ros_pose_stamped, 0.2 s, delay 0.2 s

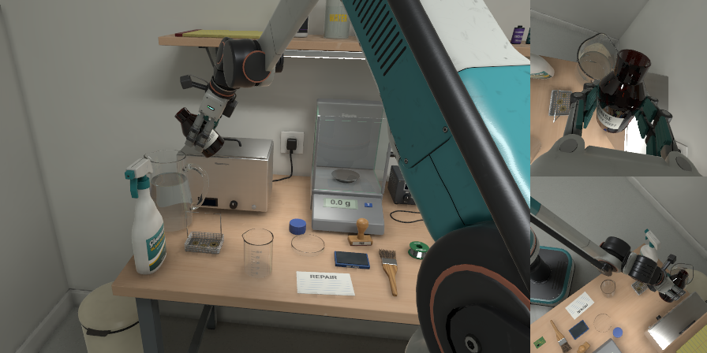R 866 -219 270, 56 7 -83, 56 -77 32, 69. Camera 12 255 583, 71 -57 -41, -62 -78 2
pose: {position: {x: 0.8656, y: -0.2185, z: 0.2704}, orientation: {x: 0.896, y: 0.333, z: 0.286, w: 0.069}}
gripper: {position: 0.0690}

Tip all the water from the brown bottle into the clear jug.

pose: {position: {x: 0.8710, y: -0.2138, z: 0.2712}, orientation: {x: 0.897, y: 0.333, z: 0.283, w: 0.071}}
gripper: {position: 0.0538}
